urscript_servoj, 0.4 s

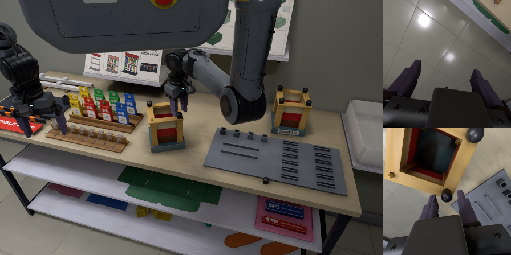R joints -10 0 -15 103 -45 -94 23, 324 -97 971, 0 1 -100, 59 -81 0, 37. L joints 47 82 -104 139 -49 -43 130, 150 320 1050, 0 0 -100, 0 -100 0, 94. Torso joints 687. Base. Camera -544 -45 1555, 79 -9 -61, -12 -99 -1
servoj([-0.1814, -0.0058, -0.2559, 1.7937, -0.7838, -1.6361, 0.4041]) # right
rq_move(154) # right
servoj([0.8212, 1.4396, -1.8132, 2.4211, -0.8503, -0.7525, 2.2699]) # left
rq_move(0) # left
set_torso([0.687])
set_base([0.000, 0.000, 0.0000])

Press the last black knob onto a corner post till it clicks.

servoj([-0.3473, 0.0170, -0.1467, 1.9540, -0.7504, -1.6180, 0.4360]) # right
set_base([0.000, 0.000, -0.0002])
